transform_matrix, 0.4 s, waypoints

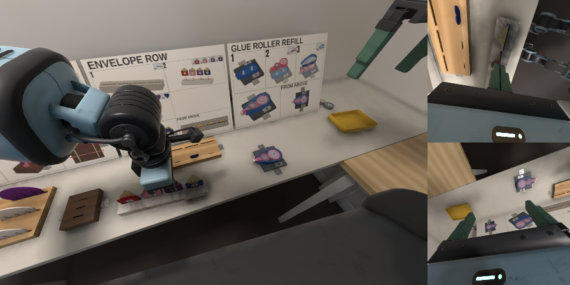R 418 -401 1102, 0 0 -100, 0 100 0, 110. L 386 56 882, -1 0 -100, -100 -2 1, 1. Base. Camera 213 -17 1224, 62 -14 -77, -23 -97 0
right matrix: -1.000 0.001 0.001 0.418 0.001 1.000 0.000 -0.401 -0.001 0.000 -1.000 1.102; gripper: 0.110
left matrix: 0.016 -1.000 -0.008 0.386 -1.000 -0.016 0.000 0.056 0.000 0.008 -1.000 0.882; gripper: 0.001
base: 0.000 0.000 0.000

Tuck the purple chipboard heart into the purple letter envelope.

left matrix: 0.016 -1.000 -0.008 0.384 -1.000 -0.016 0.000 0.056 -0.001 0.008 -1.000 0.873; gripper: 0.000
